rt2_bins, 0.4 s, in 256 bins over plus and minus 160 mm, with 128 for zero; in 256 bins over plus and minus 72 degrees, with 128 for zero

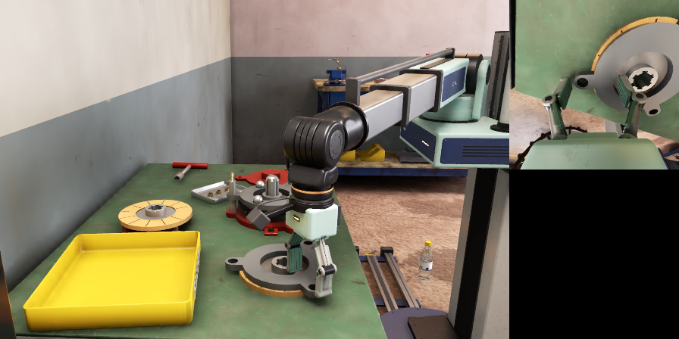R 496 679 28, 1 0 -100, 50 -87 1, 72. Base. Camera 545 1320 401, 6 -96 -28, -100 -6 0

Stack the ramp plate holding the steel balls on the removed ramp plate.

0 128 119 182 128 128 128 63 128 128 128
